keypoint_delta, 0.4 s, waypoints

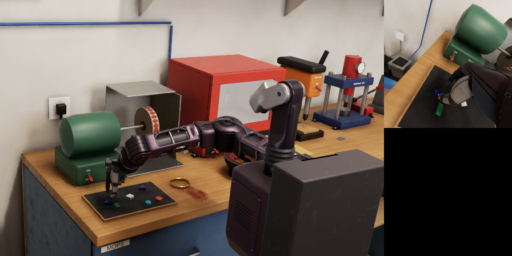R -193 683 1325, -16 98 -9, -46 0 89, 13, tips 13 21 105, 13 57 105, 5 36 63, -8 34 56, -18 33 50. Base. Camera 733, 3 33 94, 100 -8 0

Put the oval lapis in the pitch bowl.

R498528498501500502501499492t500500500i500500500m500500500r500500500l500500500 B500500500
